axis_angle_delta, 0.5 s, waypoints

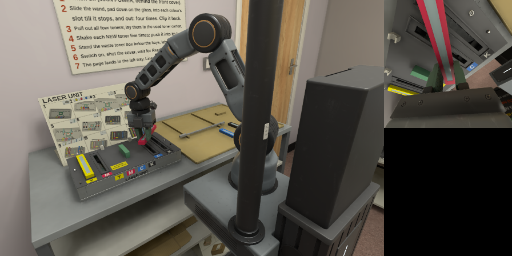R 447 196 120, 0 0 -100, -68 -73 0, 25. Base. Camera -308 491 495, 75 -52 -40, -59 -81 -4

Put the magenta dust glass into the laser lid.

position: -1.8 14.7 -0.3; rotation: 0.01 0.00 1.00 35.2; gripper: 1.8
base: 0.0 0.0 0.0
